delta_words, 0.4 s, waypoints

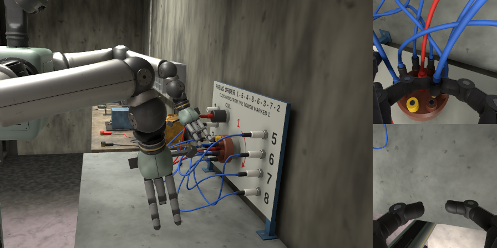R -44 344 709, 11 92 38, 26 35 -90, 25, tips 0 -22 128, 23 103 129, 0 20 131, -23 101 130. L 72 363 1222, 45 87 -17, -25 31 92, 9, tips 0 15 128, 23 -76 146, 0 -11 131, -23 -83 144. Base. Camera 602, 1 23 97, 100 -6 0

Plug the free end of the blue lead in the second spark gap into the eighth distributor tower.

R right 0 open 1t500500500i500501500m500501500r500501499 L right 19 away 3 close 9t500491495i500499500m500515490r500494496 B500500500
